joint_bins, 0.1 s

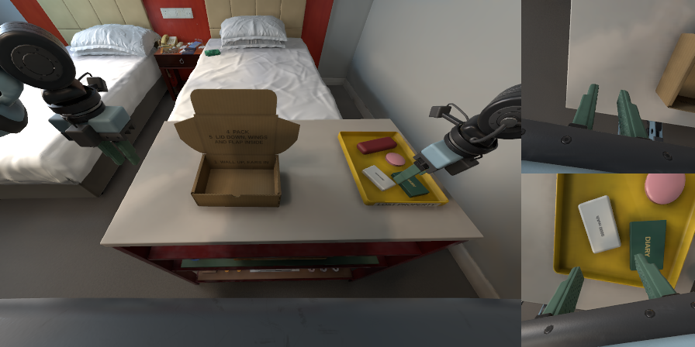R joints 121 75 -91 111 -92 81 -165, 485 -391 911, 17 6 -98, 37 -93 0, 68. L joints 121 59 -80 108 95 -101 49, 483 311 973, 0 -1 -100, -2 -100 1, 26. Torso joints 378. Base. Head 0 52. Camera 200 0 1274, 62 0 -78, 0 -100 0

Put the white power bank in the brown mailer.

125 121 127 122 126 125 127 158 128 128 128 127 128 128 128 61 128 128 128 128 128 128
